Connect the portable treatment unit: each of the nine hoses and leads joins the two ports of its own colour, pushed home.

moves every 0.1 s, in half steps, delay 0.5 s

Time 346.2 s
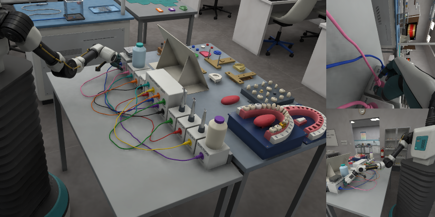C534 R463739710560573534450500587012t516528624i515566626m506543574r490541565l479539559e405692608

R497496499501500497500
hold
Rt499504501i500494500
hold
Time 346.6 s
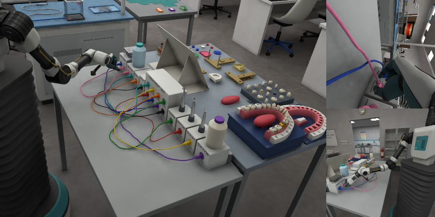C534 R459740708568563537452500588012t516528624i515566626m506543574r490540566l479539560e399697603

Rt500505500i501494500
Rt500502499i500497499
Rt500508498i501492498m500500499r500500499l500500499
Rt500503500i500499500m500501500r500500501l501500500
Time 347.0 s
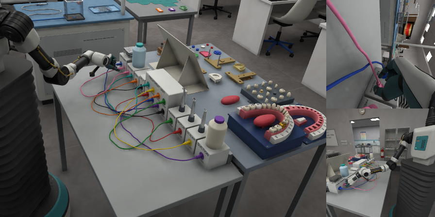C534 R459740707569562537452501588010t515529624i515565626m506543574r490540566l479539560e397698602

R500496500t501505499i501494499m500500499r500501500l500500499
R505496502t502514495i503485494m500500497r500501498l501501498
R508494502t503524490i505475488r500500497l501500497
R508492502m500500497r500500497l501501497
